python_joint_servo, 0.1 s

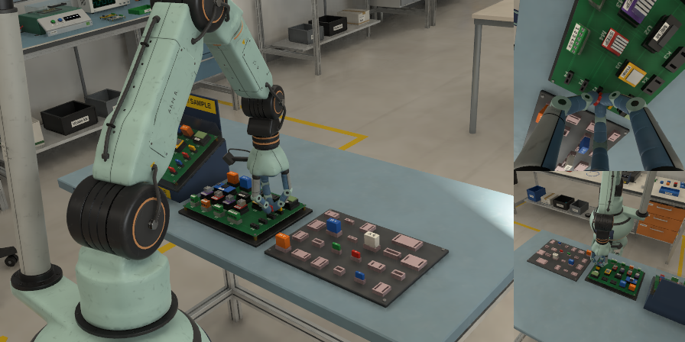R joints -16 29 108 -3 37 18, 435 129 44, -3 -1 -100, 100 0 -3, 1, tips 0 -10 146, 5 5 144, -6 5 144. Torso joints 286. Base. Camera -464 -789 740, 62 66 -43, 69 -71 -9
arm.servo_j([-0.277, 0.510, 1.891, -0.051, 0.653, 0.314])
arm.gripper.move(0.001)
arm.move_thumb(0.000, -0.010, 0.146)
arm.move_index(0.005, 0.005, 0.144)
arm.move_middle(-0.006, 0.005, 0.144)
torso.move(0.286)
base.move(0.000, 0.000, 0.000)

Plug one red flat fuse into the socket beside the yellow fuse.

arm.servo_j([-0.277, 0.518, 1.891, -0.051, 0.645, 0.314])
arm.gripper.move(0.013)
arm.move_thumb(0.000, 0.011, 0.133)
arm.move_index(-0.015, -0.009, 0.127)
arm.move_middle(0.014, -0.009, 0.127)
